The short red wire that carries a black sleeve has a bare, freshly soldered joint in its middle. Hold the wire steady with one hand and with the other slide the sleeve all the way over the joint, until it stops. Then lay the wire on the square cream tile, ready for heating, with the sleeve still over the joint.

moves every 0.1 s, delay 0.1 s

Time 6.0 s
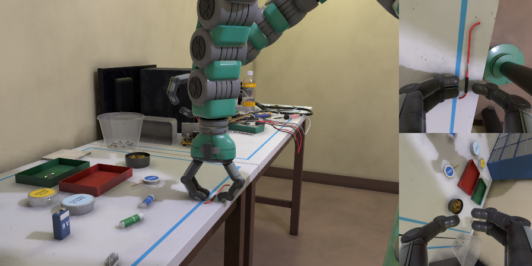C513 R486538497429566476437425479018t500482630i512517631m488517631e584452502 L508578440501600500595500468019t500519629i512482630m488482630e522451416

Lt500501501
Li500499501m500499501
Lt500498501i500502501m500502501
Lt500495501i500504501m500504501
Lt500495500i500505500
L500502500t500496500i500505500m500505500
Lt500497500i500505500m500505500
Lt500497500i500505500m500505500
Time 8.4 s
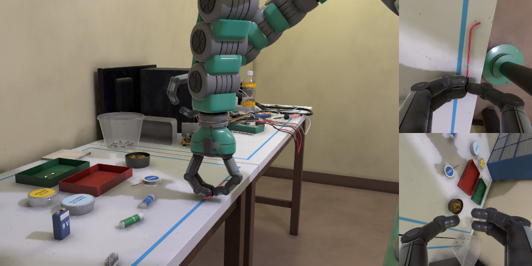C513 R486538497429566476437425479018t500482630i512517631m488517631e584452502 L508573440501600500595499468000t500510629i512494630m488493630e523447414

L485474509499491493500t500495497i500504498m500504498
L478479513499488491500
R500500499 L473486516500486489500t500494496i500505497
R498501495 L471490516500485488500
R497502491 L472490515500485489500t500493496i500506497m500505497
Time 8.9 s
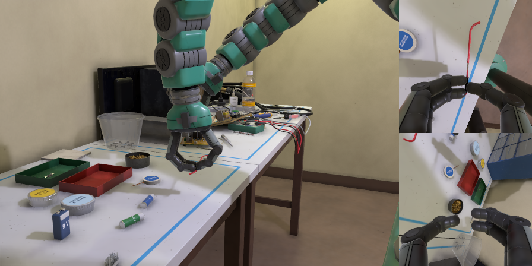C513 R486538496429566476437425479018t500482630i512517631m488517631e583452502 L496562447518598502598482490000t500510629i512494630m488494630e506446411

R496504485 L473490516500485489500
R495505481 L473490516501485488500
R493506478500500501500 L472491515501485488500
R492507476 L473491515500485489500
R489510475 L476492514500487491500
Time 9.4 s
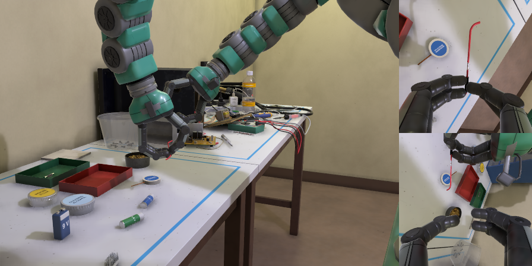C513 R482541485428565476438424479018t500482630i512517631m488517631e581455499 L482556455537592509591461517000t500510629i512494631m488494630e487454409

R487512480 L481495511501490492500
R486512486 L487496507501493494500
R487512491 L491497505500495497500
R490510495 L496500502500497498500
R492507496 L499500501
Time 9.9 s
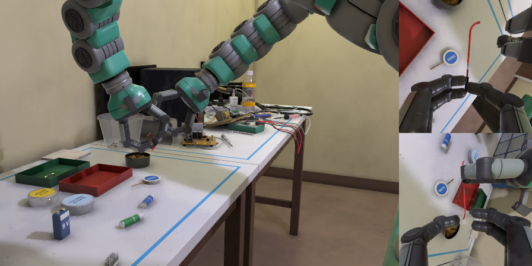C513 R476547478428565476438424479018t500482630i512517631m488517631e573460497 L475554459545588515584453528000t500510629i512494631m488494630e480459409

hold
hold
hold
R500500500
R499501500
R496504499
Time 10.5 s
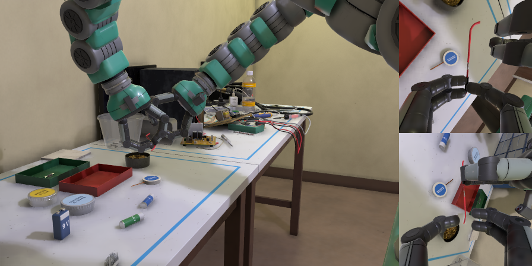C513 R474548478428565476438424479018t500482630i512517631m488517631e572461496 L475554459545588515584453528000t500510629i512494631m488494630e480459409

R492507498
R489510497
R488511497
R491509498
R495506499500500500500
